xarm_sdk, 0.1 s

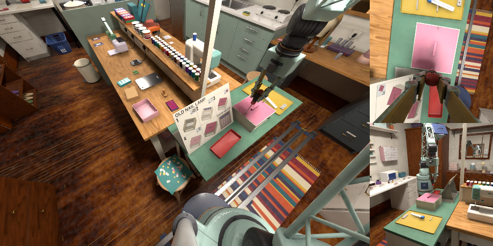R 689 144 1070, 0 0 -100, -41 -91 0, 31. Base. Camera 41 245 1565, 48 27 -83, 50 -87 0
arm.set_servo_cartesian([689.0, 143.7, 1070.0, 179.9, 0.1, -24.2])
arm.set_gripper_position(149)
base.move(0.0, 0.0, 0.0)

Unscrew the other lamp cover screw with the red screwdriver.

arm.set_servo_cartesian([689.4, 145.0, 1068.0, 179.9, 0.1, -2.7])
arm.set_gripper_position(0)
base.move(0.1, -0.1, 0.0)
